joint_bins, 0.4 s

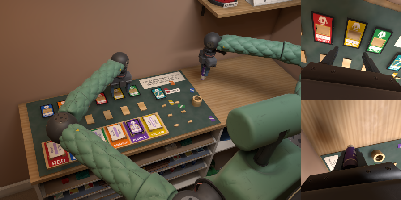R joints 111 69 -113 106 -84 84 -42, 724 -481 122, 0 0 -100, -98 22 0, 29. L joints 89 21 -93 81 -90 87 -132, 877 -19 67, -1 0 -100, -22 -98 0, 74. Torso joints 568. Base. Camera -132 600 1163, 55 -46 -69, -58 -81 7

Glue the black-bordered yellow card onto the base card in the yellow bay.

128 128 128 129 128 128 129 49 124 116 127 101 126 125 113 171 128 128 128 128
